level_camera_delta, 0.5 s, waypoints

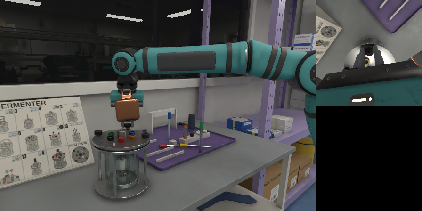R -108 213 762, -2 98 18, 99 0 11, 24. Base. Camera 1212, 0 19 98, 100 -2 0

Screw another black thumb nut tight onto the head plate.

R500499499499501500477 B500500500
